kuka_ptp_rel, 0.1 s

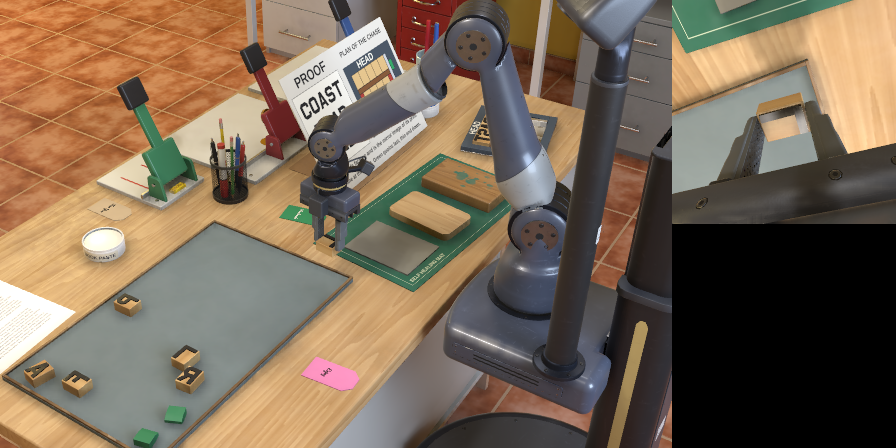R joints -19 28 100 1 52 113, 433 131 103, 1 1 -100, -100 8 -1, 41. Torso joints 445. Base. Camera -415 1382 1189, 46 -68 -57, -83 -55 0

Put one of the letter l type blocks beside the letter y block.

PTP_REL {A1 3.76, A2 -1.50, A3 2.16, A4 -0.01, A5 -0.74, A6 -4.59}
GRIP(34.9)
